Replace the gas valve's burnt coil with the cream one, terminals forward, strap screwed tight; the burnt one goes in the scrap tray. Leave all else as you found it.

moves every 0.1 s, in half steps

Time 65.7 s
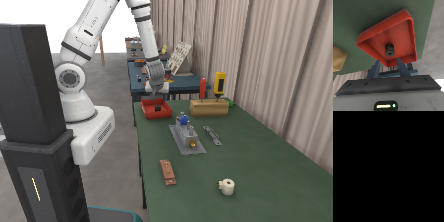C524 R492597502506583555401499512051e461461456

R538464410491524504500
R542470398492528506500
R542470395491528504500
R542470395492528503500
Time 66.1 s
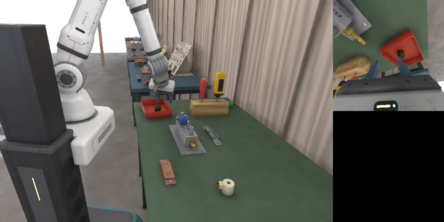C524 R501590482513586549405497531052e454456444

R542470395492528503500
R544470394492530503500
R544470394492530503500
R544472394493530500500
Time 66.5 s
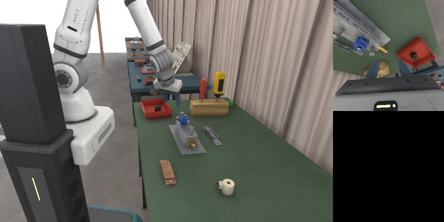C524 R510583460521588542413497549052e449452435

R544474394493530500500
R545478395496530501500
R543484396497530500500
R545494395496530498500
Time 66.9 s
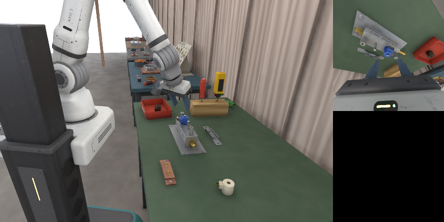C524 R519579439529589535425499567052e446452428

R543502396496530498500
R545510395496530498500
R543518396498530497500
R543526396499528496500
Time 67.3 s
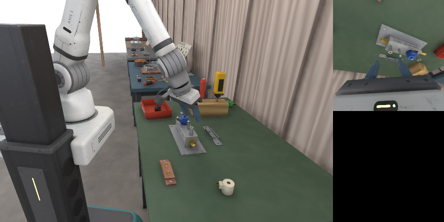C524 R528582418537589526441501581052e451454420

R543532396499528496500
R543536396499530496500
R543538396501530494500
R543538396502528493500
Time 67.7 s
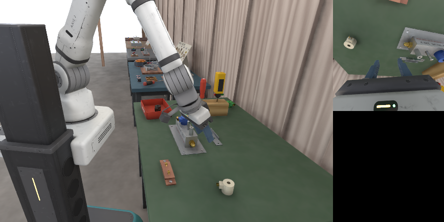C524 R536589396544588519459502591052e460461410

R543536396502528493500
R542536398501530492500
R542536398501530492500
R543536399503528490500
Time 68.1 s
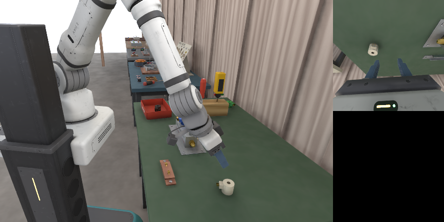C524 R545597375552585511478501598052e468469399

R543534399503526490500
R532526419502522493500
R523518443501516494500
R514508472
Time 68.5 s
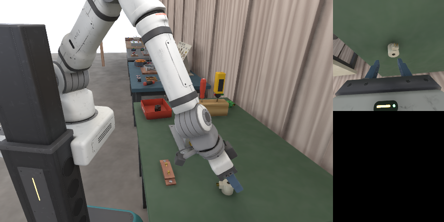C524 R551603360557582505492500600052e472478390

R506502491500502497500
hold
hold
hold
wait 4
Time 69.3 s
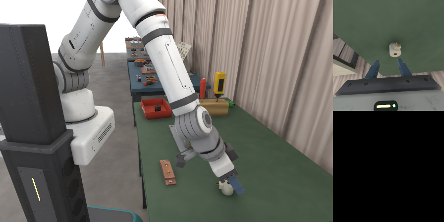C524 R551602360557582505492500600052e472479389

R498500521
R496500538
R498498534
hold
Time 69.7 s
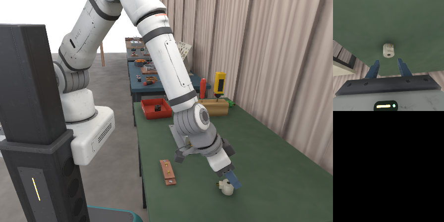C524 R551602365557582505492500600052e473477391

hold
hold
R498508501500496500500
R497516502500492500500
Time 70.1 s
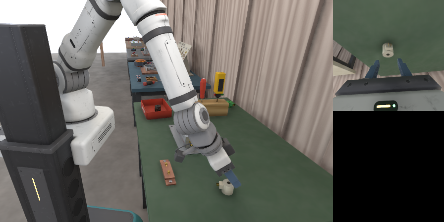C524 R551603365557582505491500600052e473477391

R498528501
R500534500
R501532502
R500522500500500500460
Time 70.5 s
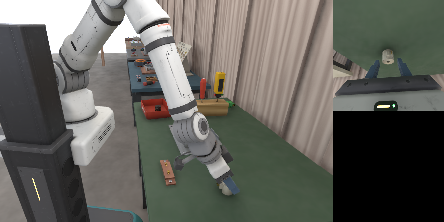C524 R551609366557582507488500599052e475481389

R500512500500500500460
R500506500500500500460
R500502500500500500460
R500502500500500500460
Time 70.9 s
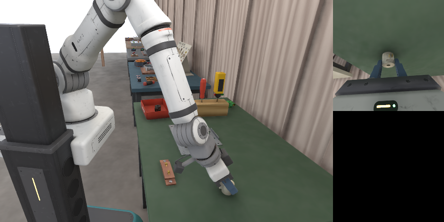C524 R551611366557582507488500599031e476483388

R500500500
hold
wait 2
R498484504
R495466514500498500500
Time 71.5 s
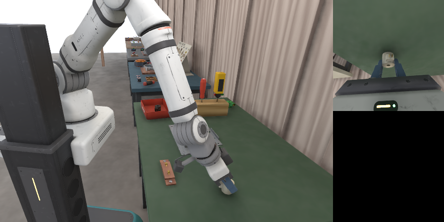C524 R550609366557582507488500599031e476482389

R486450542500494500500
R476448572500490500500
R470448591500488503500
R467450596500486503500
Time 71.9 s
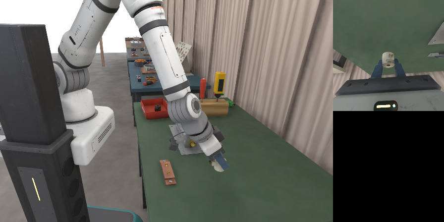C524 R545598380556582510482500598031e470472397

R465454598501486502500
R465458598500486500500
R464462600500486500500
R466466602500486500500
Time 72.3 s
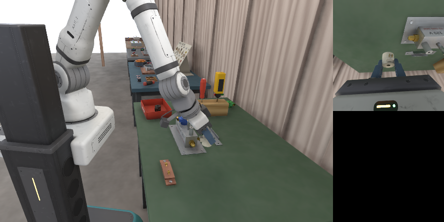C524 R538590400554583515472501596031e463462409

R465472605502484499500
R465476605502484499500
R464482606503484500500
R464486603502486499500
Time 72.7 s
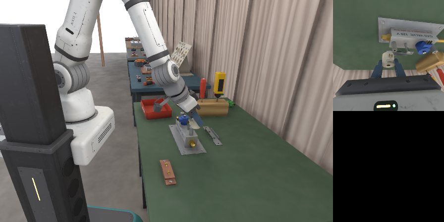C524 R531585422552582522462500593031e455456420

R469494590502488499500
R476502572500490500500
R486504542
hold
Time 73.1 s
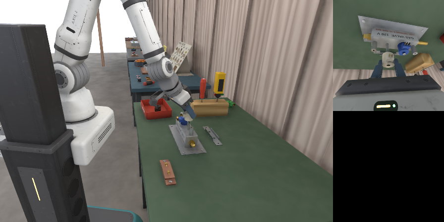C524 R526585434551582524457500590031e453454426

hold
hold
hold
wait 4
R500502497
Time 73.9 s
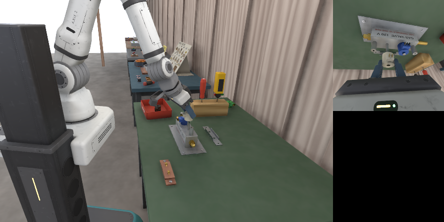C524 R526585434551582524457500590031e453454426

R500506497502498499500
R500508497
R502510499500500500500
R500510500
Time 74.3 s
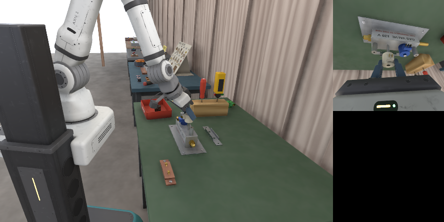C524 R526587434551582525456500590031e455455425

R500512500
R499512498
R500512500
R500512500
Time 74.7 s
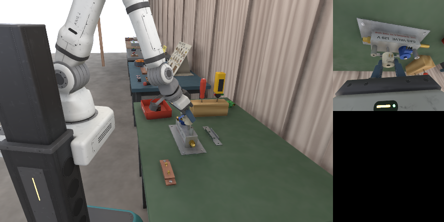C524 R526590434551582525457500590031e457456425

R502512499
R500510500
R500510500
R500512500
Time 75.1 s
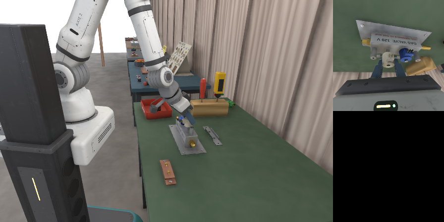C524 R526592434551582525457500590031e460458425

R500512500
R500510500
R500510500
R500512500
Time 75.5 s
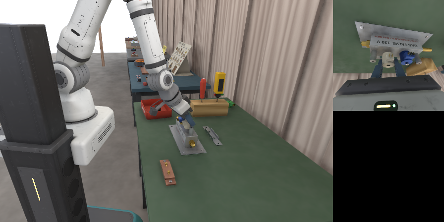C524 R526595434551582525457500590031e462459424

R502512499
R500510500
R502510499
R502510499
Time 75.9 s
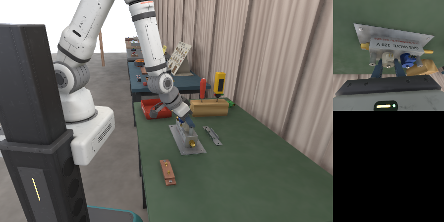C524 R526597434551582525457500590031e464461424

hold
R500500500
hold
hold
hold
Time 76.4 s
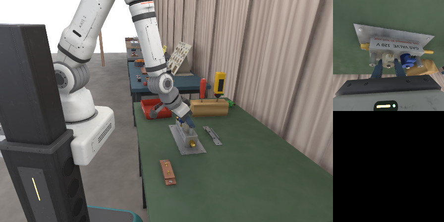C524 R526597434551582525457500590031e465461424

hold
hold
R500500500500500500510
R500500500500500500509
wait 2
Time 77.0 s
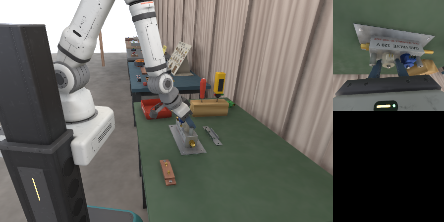C524 R526597434551582525457500590040e465461424

R500496500
R500490500
R500478500
R499464498
